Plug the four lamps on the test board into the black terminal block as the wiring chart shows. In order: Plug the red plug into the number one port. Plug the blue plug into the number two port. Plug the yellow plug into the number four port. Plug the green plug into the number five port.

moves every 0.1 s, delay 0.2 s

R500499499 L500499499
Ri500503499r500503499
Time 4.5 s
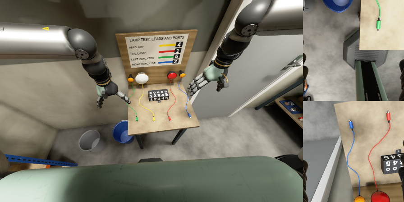C554 R571597339500600499400500494126t500425645i523574647m500574647r477574647e618501286 L452612329501600499600500506126t500576645i523426647m500426647r477426647e390517295 E497554

Ri500511495r500511495
Ri500517491r500517491
Ri500521487r500521487
Ri500517489r500517489
Ri500511492r500511492
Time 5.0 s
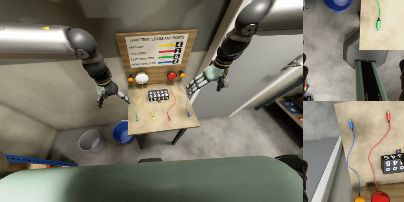C554 R571597339500600499400500494126t500425645i523589639m500574647r477589639e618501286 L452612329501600499600500506126t500576645i523426647m500426647r477426647e390517295 E497554

Ri500507494r500507494
hold
hold
R499497498 L499498498
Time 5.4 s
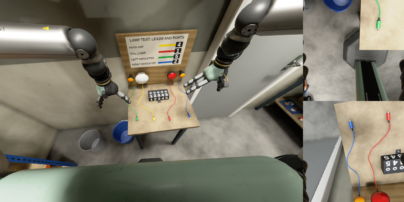C554 R571597339500600499400500494126t500424645i523601630m500574647r477601630e618501286 L452612329501600499600500506126t500576645i523426647m500426647r477426647e390517295 E497554

R499491498e499492502 L499492499e500493501
R500484499e499484503 L500484499e501485501
R500478499e498479502 L500478499e501479501
R500474498e498478500 L500474498e501478500
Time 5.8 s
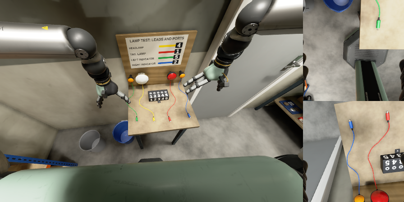C554 R571597339500600499400500494126t500424645i523602629m500574647r477602629e618501286 L452611329501600499600499506126t500576645i523426647m500426647r477426647e390517295 E497554

R500475499e498478501 L500475498e501479500
R500478499e498479502 L499478499e501480501
R499480499e498480503 L499480499e501480501
R499479499e498480502 L500479499e501480501
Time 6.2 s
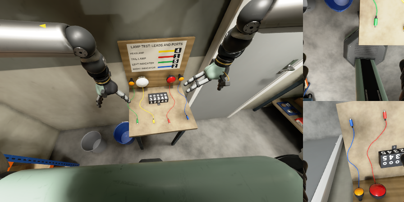C554 R571595339500600499400500494126t500424645i523602629m500574647r477602629e618501285 L452610329501600499600500506126t500576645i523426647m500426647r477426647e390516294 E497554

R500480498e499481502 L500480499e501481501
R500480498e499480502 L500480499e501481501
R500480498e498480503 L500480498e501481502
R500482499e499481504 L500482499e501482502
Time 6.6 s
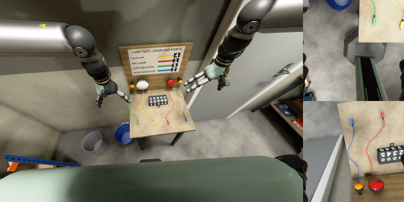C554 R571595339500600499400500494126t500424645i523602629m500574647r477602629e618501285 L452610329501600499600499506126t500576645i523426647m500426647r477426647e390516294 E497554

R499488499e499485505 L499488499e501485503
R499495499
hold
hold
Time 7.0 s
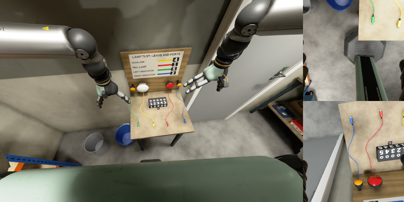C554 R571598339500600499400500494126t500424645i523602629m500574647r477602629e618502286 L452612329500600499600500506126t500576645i523426647m500426647r477426647e390517295 E497554

hold
R500498498 L500498498
hold
R502499498
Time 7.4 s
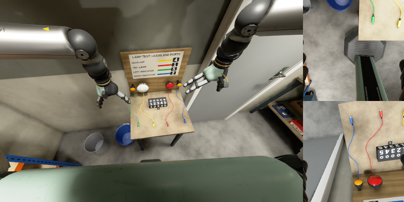C554 R571597339500600499400500494126t500424645i523602629m500574647r477602629e618502286 L452612329501600499600500506126t500576645i523426647m500426647r477426647e390517295 E497554

R506499499501502500500
R512499499501504499500
R519500497501506499500e504499493
R524501496501507499500e507499489
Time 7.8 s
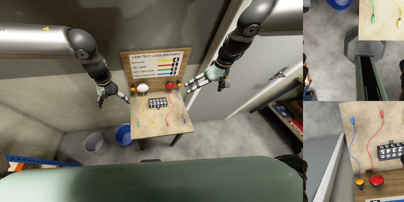C554 R574597339500600500400500497126t500424645i523602629m500574647r477602629e619502284 L452612329501600499600499506126t500576645i523426647m500426647r477426647e390517295 E497554

R529501495501509499500e510501486
R533503493501511499500e512503484
R536505490501512499500e514504482
R539507487501513499500e515506479
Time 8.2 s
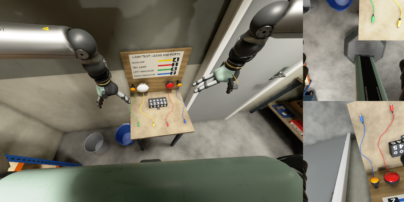C554 R586598338501600501401501510126t500424645i523602629m500574647r477602629e624503277 L452612329501600499600499506126t500576645i523426647m500426647r477426647e390517295 E497554

R539510484501513500500e516509477
R537513480500514501500e517512477
R535517477499515501500e517515477
R532522474498514502500e516518478
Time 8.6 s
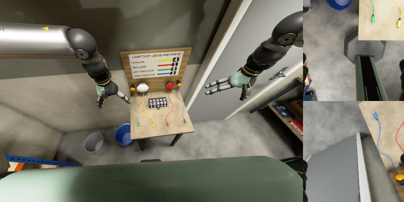C554 R603603331501600501405500531126t500424645i523602629m500574647r477602629e633507266 L452612329501600499600499506126t500576645i523426647m500426647r477426647e390517295 E497554

R526526473498513503500e516521479
R519530472497513504500e515525482
R511534471496512504500
R504536471496510504500
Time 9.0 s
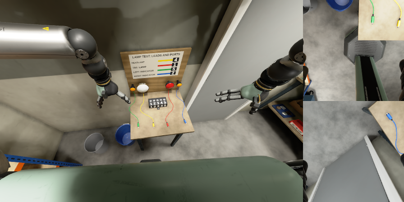C554 R615615320495600498413497550126t500424645i523602629m500574647r477602629e640518256 L452612329501600499600500506126t500576645i523426647m500426647r477426647e390517295 E497554

R496538471496509505500e511533488
R488539472495507506500e510539492
R481539474494505506500e508540497
R476538476494503506500e506539500
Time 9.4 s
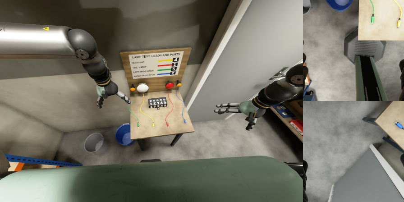C554 R613632309486599492421494561126t500424645i523602629m500574647r477602629e645532250 L452612329501600499600500506126t500576645i523426647m500426647r477426647e390517295 E497554

R472535479494501506500e504539504
R469532482494500505500e501537508
R467530483495499505500e499535510
R467526483495497504500e498534511
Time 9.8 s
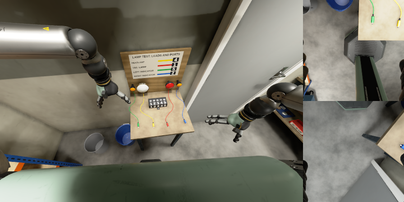C554 R601648300477596484424493564126t500424645i523602629m500574647r477602629e647547251 L452612329500600499600500506126t500576645i523426647m500426647r477426647e390517295 E497554

R468521485495496503500e496529515
R470518488496495502500e495523517
R473516488497495502500e494520517
R476514488497495501500e494517516
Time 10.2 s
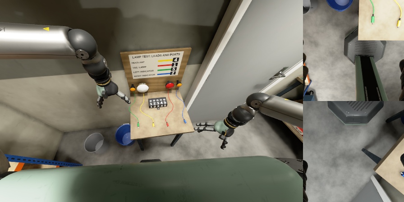C554 R588658293474593475421493560126t500424645i523602629m500574647r477602629e645560257 L452612329500600499600500506126t500576645i523426647m500426647r477426647e390517295 E497554

R480511490497495501500e494514516
R483508492498495500500e494512515
R486506492498496500500e495508513
R489505493499497500500
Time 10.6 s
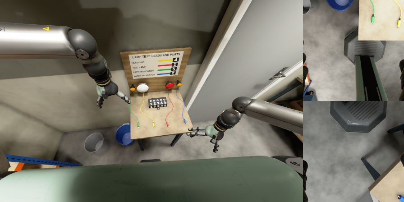C554 R579664289475592469416495554126t500424645i523602629m500574647r477602629e643566263 L452612329500600499600500506126t500576645i523426647m500426647r477426647e390517295 E497554

R492503496499497500500
R495502496
hold
R498500498
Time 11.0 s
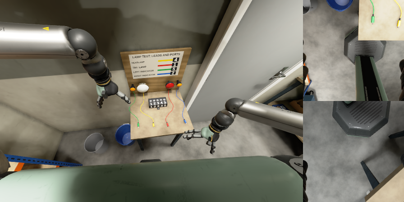C554 R576666287476591467414496551126t500424645i523602629m500574647r477602629e642568266 L452612329500600499600500506126t500576645i523426647m500426647r477426647e390517295 E497554

R499499499
hold
hold
R499499499
hold
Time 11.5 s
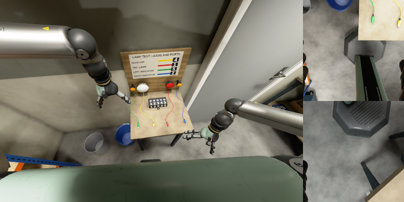C554 R576666287476591467414496551126t500424645i523602629m500574647r477602629e641568266 L452612329500600499600500506126t500576645i523426647m500426647r477426647e390517295 E497554

R498499498
R498498498
hold
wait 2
B500500502
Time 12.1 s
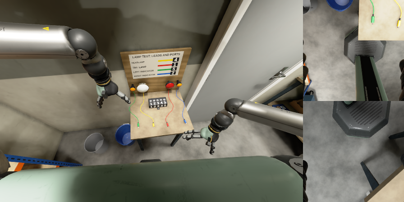C554 R575665287476591467414496551126t500424645i523602629m500574647r477602629e642568266 L452612329500600499600500506126t500576645i523426647m500426647r477426647e390517295 E497554

B500498508
B501494519
B502491531
B503488542
B504485551
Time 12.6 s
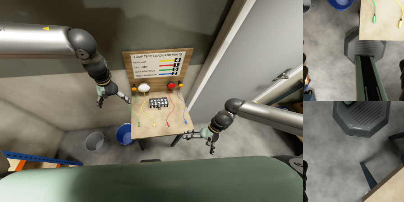C554 R576665287476591467414496551126t500424645i523602629m500574647r477602629e642568269 L452612329501600499600500506126t500576645i523426647m500426647r477426647e390517294 E497554

B504483559
B505481565
B505480571
B506479575
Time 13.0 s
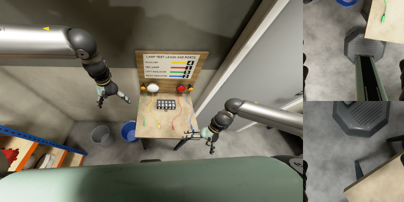C554 R575665287476591467414496551126t500424645i523602629m500574647r477602629e641568270 L452612329500600499600500506126t500576645i523426647m500426647r477426647e389517292 E497554

B506479576
B506478577
B505479575
B505480572
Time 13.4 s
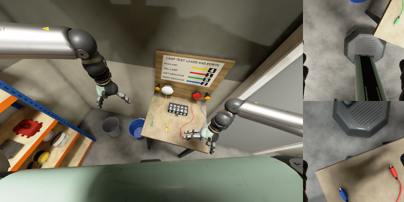C554 R575665287476591467414496551126t500424645i523602629m500574647r477602629e641568271 L452612329501600499600500506126t500576645i523426647m500426647r477426647e389517292 E497554

B505481566
B504483559
B504485552
B503488542
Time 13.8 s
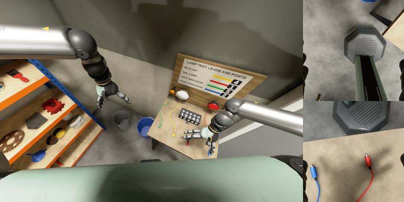C554 R575665287476591467414496551126t500424645i523602629m500574647r477602629e641568270 L452612329501600499600499506126t500576645i523426647m500426647r477426647e389517293 E497554

B502491532
B501494521
B501497510
hold
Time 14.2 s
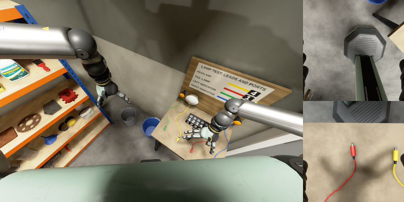C554 R575665287476591466414496551126t500424645i523602629m500574647r477602629e641568267 L452612329500600499600500506126t500576645i523426647m500426647r477426647e390517294 E497554

hold
E499500
E486499
E459497
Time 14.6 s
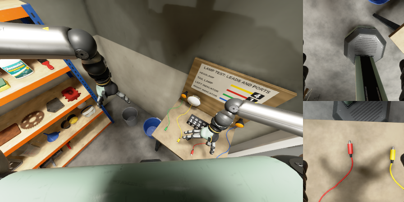C554 R575665287476591467414496551126t500424645i523602629m500574647r477602629e642568266 L452612329501600499600500506126t500576645i523426647m500426647r477426647e390517295 E497554

E425495
E397493
E384493
E390493
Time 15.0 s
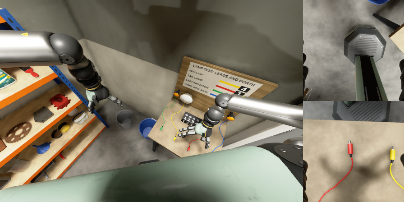C553 R563666300483591462406496533126t500424645i523602629m500574647r477602629e632568293 L434612317501600499596500526126t500576645i523426647m500426647r477426647e380517271 E485553

E413494
E447497
hold
hold
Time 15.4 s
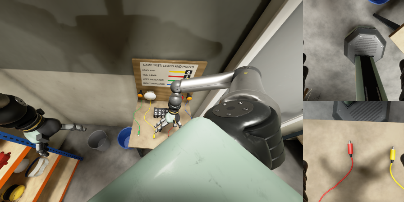C551 R528666319501591459401496488126t500424645i523602629m500574647r477602629e593569343 L404612278501600500575500566126t500576645i523426647m500426647r477426647e376518213 E460552

hold
hold
hold
hold
R500503499t500502500m500498500
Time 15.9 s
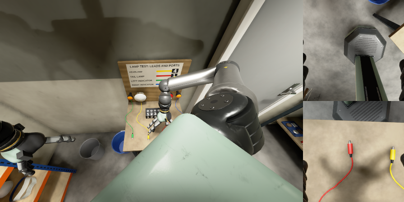C551 R523666321503591459402496483126t500424645i523602629m500574647r477602629e586569348 L402612272501600500572500570126t500576645i523426647m500426647r477426647e377518206 E457552

R501508499t500505500m500495500
R502514499t500509500m500492500
R502519500t500510500m500490500
R502523500t500510500m500490500
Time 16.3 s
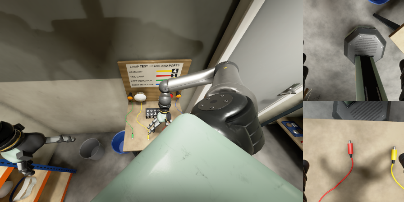C551 R523670321503591459402496483121t500429645i523602629m500568647r477602629e586570348 L402612273501600500572500570126t500576645i523426647m500426647r477426647e377518206 E457552

R502524500t500508500m500489500
R502524500t500507499m500489499
R502524500t500506499m500489499
R502524500t500506500m500489500
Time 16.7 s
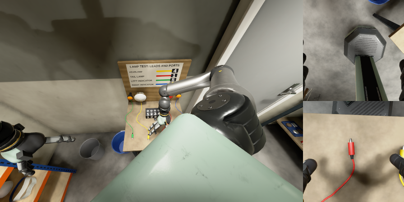C551 R524680321503591459402496483097t500440646i523602629m500555647r477602629e583575348 L402612272501600500572500570126t500576645i523426647m500426647r477426647e377518206 E457552

R502521500501501500500t500507500m500489496
R501515500t500508500m500489492
R501510500501500500500t500509500m500489488
Rt500509498m500490488
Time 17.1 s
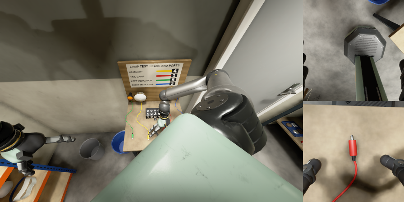C551 R524690322503591459401496484076t500447645i523602629m500540643r477602629e581580347 L402612272501600500572500570126t500576645i523426647m500426647r477426647e377518206 E457552

Rt500509495m500490492
Rt500509491m500490496
Rt500509489m500491499
R500500499t500509488
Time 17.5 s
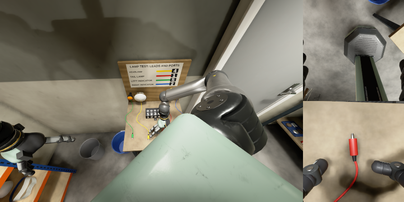C551 R525691322503591459401496483052t500458641i523602629m500528631r477602629e581581347 L402612272501600500572500570126t500576645i523426647m500426647r477426647e377518206 E457552

Rt500510491m500496499
Rt500508495
Rt500507499
Rt500506500m500499500
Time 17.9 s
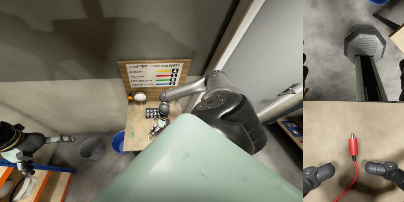C551 R524691322503591459401496483034t500470629i523602629m500521630r477602629e581581347 L402612272501600500572500570126t500576645i523426647m500426647r477426647e377518206 E457552

R500499498m500500501
R500503494t500504499i500499501m500496498r500499501
R501508489t500500501i500501500m500499500r500501500
R501514486500499500500t500503500
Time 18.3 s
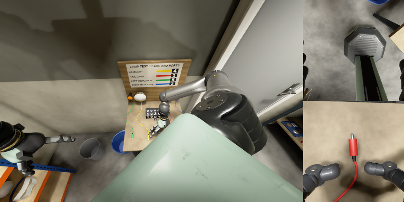C551 R524692321503591459401496483028t500475629i523602629m500520630r477602629e581581347 L402612272501600500572500570126t500576645i523426647m500426647r477426647e377518206 E457552

R501518486t500502499i500499501m500496499r500499501
R500517489t500501500i500499501m500501501r500499501
R500514494t500501500
R501510498
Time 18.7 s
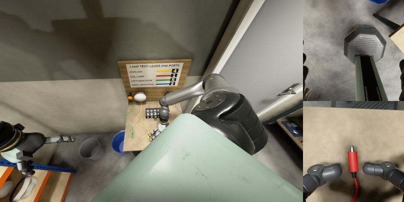C551 R525699316504591459402496482023t500477628i523602630m500518630r477602630e579586346 L402612272501600500572500570126t500576645i523426647m500426647r477426647e377518206 E457552

R501506499
R501504499r500499500
Rr500499501
Rt500500502r500498502
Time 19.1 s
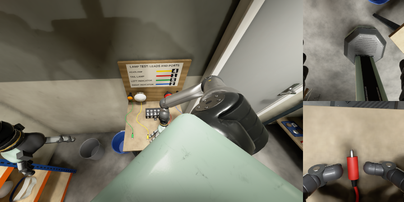C551 R525702316503591459402495483025t500478627i523602629m500520631r477604628e578587346 L401613273501600500572500570126t500576645i523426647m500426647r477426647e377518207 E457552

hold
hold
Rt500500503r500497503
Rr500496503
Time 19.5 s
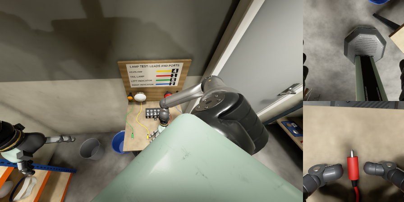C551 R525702316503591459402495483024t500478628i523602629m500520630r477605627e578587346 L401613273501600500572500570126t500576645i523426647m500426647r477426647e377518207 E457552

R500505499
R500506499t500499503
hold
Rt500499504
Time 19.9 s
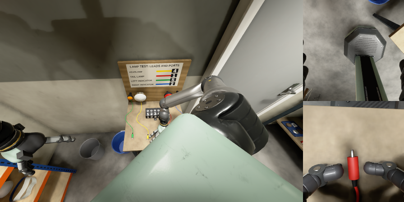C551 R525702316503591459402496482024t500478628i523602629m500520631r477604627e578587346 L401613273501600500572499570126t500576645i523426647m500426647r477426647e377518207 E457552

Rr500497503
hold
Rt500499503m500499500r500496504
Rt500503502m500495500r500497503
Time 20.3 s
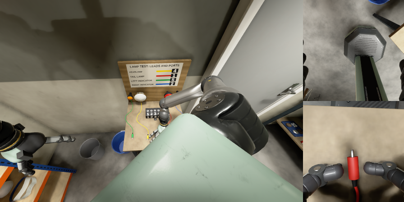C551 R525702316504591460402496482024t500479628i523602629m500520631r477605627e578587346 L401613273501600500572499570126t500576645i523426647m500426647r477426647e377518207 E457552

Rt500503501r500498502
R499506499m500495500
Rt500503501m500495500
hold
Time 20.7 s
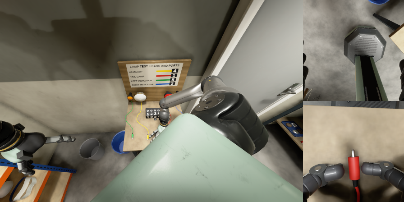C551 R525702316504591460402496482018t500480627i523602629m500516630r477605626e578587346 L401613273501600500572500570126t500576645i523426647m500426647r477426647e377518207 E457552

Rm500496501
Rt500503502m500496501
Rm500496501
Rt500503502m500496501
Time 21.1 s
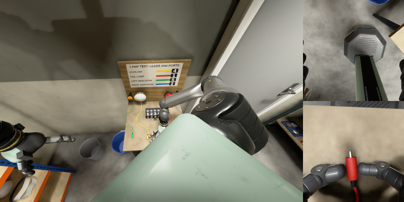C551 R525702316503591459402496482012t500481627i523602629m500512630r477605626e578587346 L401613273501600500572500570126t500576645i523426647m500426647r477426647e377518207 E457552

Rt500500501m500498499r500497503
Rt500507497i500497502m500488492r500494505
Rt500513494i500494505m500479485
Rt500515492i500494505m500477482
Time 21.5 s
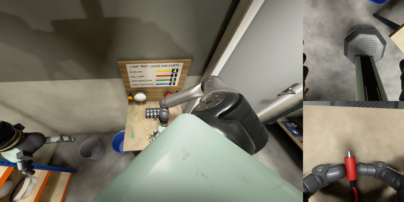C551 R525702316503591459402496482009t500483627i523601630m500509629r477605627e578587346 L401613273501600500572500570126t500576645i523426647m500426647r477426647e377518207 E457552

Rt500516493i500494505m500476483
Ri500494505
Ri500493505
Rt500516492i500493504m500476482r500493506
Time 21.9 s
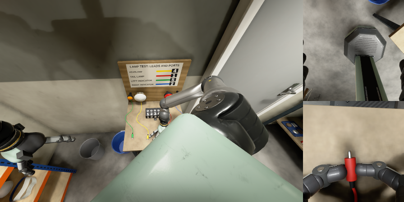C551 R525702316503591459402495482008t500483626i523595636m500509629r477605627e578587346 L401612273501600500572500570126t500576645i523426647m500426647r477426647e377518207 E457552

hold
Ri500495503
Ri500493504
R500503499
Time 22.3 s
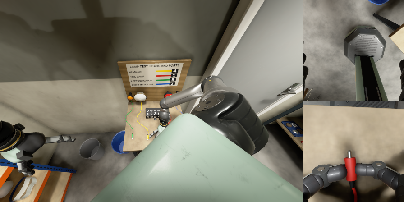C551 R525702316503591459402495482007t500483626i523587640m500509629r477605627e578587346 L401612273501600500572500570126t500576645i523426647m500426647r477426647e377518207 E457552

R500501499
R500494500
R500487500501499499500i500498501
R497479503503498501500i500498501r500494505
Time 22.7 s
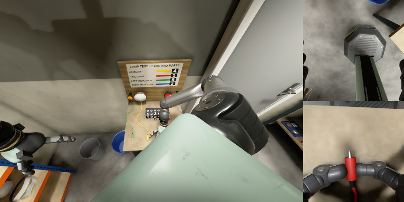C551 R525701316503591459402495483007t500484627i523581644m500509630r477602630e579586346 L401612273501600500572500570126t500576645i523426647m500426647r477426647e377518207 E457552

R494473507506497504500t500511494i500497501m500480486r500494505
R492471512510495506500t500508496i500496502m500485490r500494505
R490471516513493508500t500506497i500497501m500488492r500493505
R488471518514493509500r500493504
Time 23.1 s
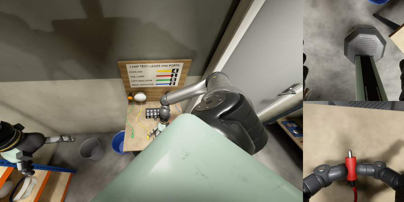C551 R522690319500595468403492477007t500484628i523578645m500509630r477594636e583580346 L402612272501600500572500570126t500576645i523426647m500426647r477426647e377518206 E457552

R488471518514493510500r500493504
R488473519514493510500r500493504
R488474520515492509500i500501499m500488493r500493504
R486477523515492509500r500493504
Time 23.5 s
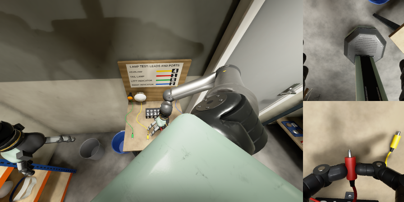C551 R517678328487599488408484464007t500484628i523576646m500509630r477586641e590570345 L402612273501600500572500570126t500576645i523426647m500426647r477426647e377518206 E457552

R484481526514493510500r500493503
R482484528514493510500
R482485529515493510500t500509496i500501500m500486491
R482485530515493510500t500508496m500487492
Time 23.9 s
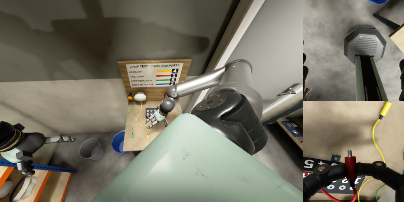C551 R509670340473596507416481450007t500484628i523577645m500509630r477578645e595564344 L401612273501600500572500570126t500576645i523426647m500426647r477426647e377518207 E457552

R483485530514493509500t500509495m500484490
R482485530515492509500t500508496i500499501m500487492r500500501
R482486530515492510500t500509495i500499500m500485490
R483488528515493510500t500511494m500482488
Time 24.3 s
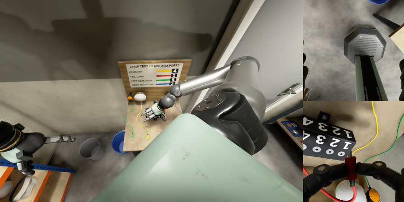C551 R500663354458588524425481436007t500484628i523578645m500509630r477577645e597560342 L402612273501600500572500570126t500576645i523426647m500426647r477426647e377518206 E457552

R484491526514493510500t500513492m500480485
R488499521514492510500t500514491i500501500m500477483
R493508517515492510500t500516490m500475481r500500499
R497517512515493510500
